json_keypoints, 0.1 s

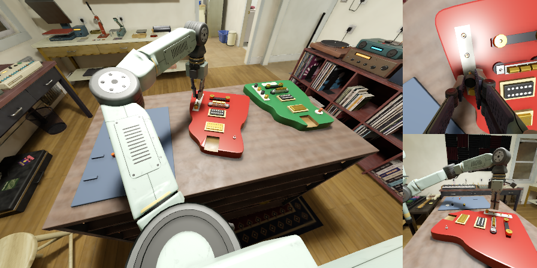R 812 -142 105, 1 0 -100, -56 -83 0, 17. Base. Head -14 48. Camera 232 -19 466, 65 -16 -74, -24 -97 0
{"arm": {"points": [811.6, -142.4, 224.7, 822.7, -127.0, 104.7, 801.8, -157.9, 104.6]}, "base": [0.0, 0.0, 0.000], "head": [-0.243, 0.838]}

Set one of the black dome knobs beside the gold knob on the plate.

{"arm": {"points": [811.6, -142.4, 222.7, 817.8, -134.1, 102.8, 806.6, -150.7, 102.7]}, "head": [-0.242, 0.838]}
